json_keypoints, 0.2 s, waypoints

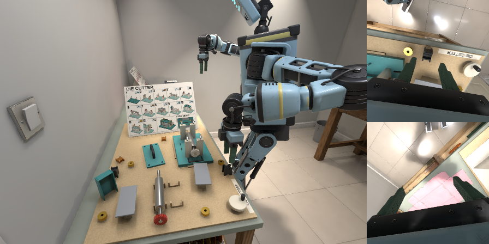R 382 -201 1144, 0 0 -100, 0 100 0, 110. L 82 508 944, -1 0 -100, -46 89 1, 51. Base. Camera 39 1080 1359, 34 -83 -43, -93 -36 -3
{"right": {"points": [382.1, -201.4, 1264.1, 382.1, -266.4, 1144.1, 382.1, -136.4, 1144.1]}, "left": {"points": [82.8, 507.3, 1064.3, 65.7, 539.6, 944.6, 98.4, 476.2, 944.1]}, "base": [0.0, 0.0, 0.000]}

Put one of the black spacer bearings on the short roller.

{"right": {"points": [382.1, -201.6, 1264.1, 382.1, -266.6, 1144.1, 382.1, -136.6, 1144.1]}, "left": {"points": [82.7, 506.9, 1055.1, 66.0, 539.3, 935.3, 98.5, 475.7, 934.9]}, "base": [-0.1, 0.0, 0.000]}
